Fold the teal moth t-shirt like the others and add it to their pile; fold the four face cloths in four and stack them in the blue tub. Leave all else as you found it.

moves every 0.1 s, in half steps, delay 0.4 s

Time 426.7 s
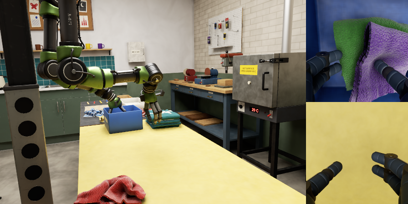C510 R496569522514599504553496415046t500468645i512531647m488531647e421505466 L437592620510600503594490534051t500536646i512469646m488468646e363504553

L496464499t500499499
L497466500499500502500
L497466500499500502500t500501500
L499466502
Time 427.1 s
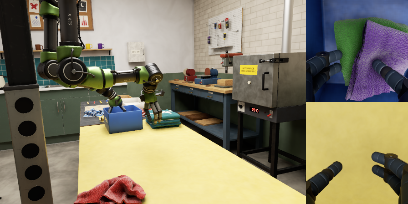C510 R496569522514599504553496415046t500468645i512531647m488531647e421505466 L436589620504600501594496534047t500533646i512469646m488468646e363504554

L500464500
L500464500
L500466500500500503500
L497468500
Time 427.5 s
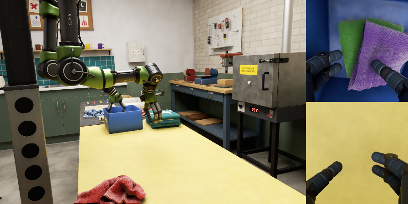C510 R496569522514599504553496415046t500468645i512531647m488531647e421505466 L436583621502600500594498534046t500532645i512469646m488468646e362504553

L497472500
L497476500
L498484499
L500490500
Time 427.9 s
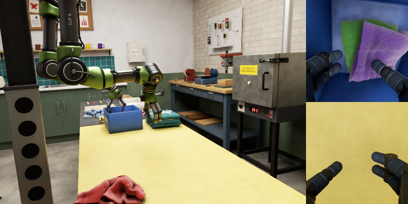C510 R496569522514599504553496415046t500468645i512531647m488531647e421505466 L436577621501600500594499534047t500532645i512469646m488468646e362504553

hold
hold
L498498499
hold
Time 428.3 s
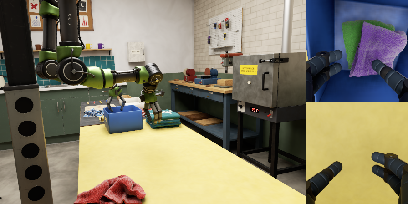C510 R496569522514599504553496415046t500468645i512531647m488531647e421505466 L436573621500600500594500534047t500532645i512469646m488468646e361504552

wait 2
L501484498501508498500
L504468501501516496500
L509448501502526494500
L513436502503534492500
L519442497505540493500
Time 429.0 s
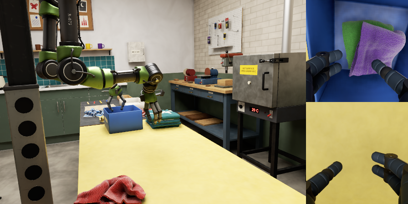C510 R496569522514599504553496415046t500468645i512531647m488531647e421505466 L436573621500600500594500534047t500532645i512469646m488468646e361504552

L522454489505542493500
L525470481503542495500
L526478477503542495500
L527484475504542498500
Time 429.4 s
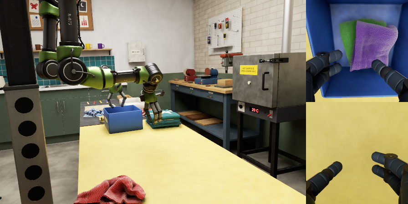C510 R496569522514599504553496415046t500468645i512531647m488531647e421505466 L438566621503600501598497522047t500532645i512469646m488468646e362504552

L527488475504544498500
L528490473504544498500
L528490473502542497500
L526490474502538497500
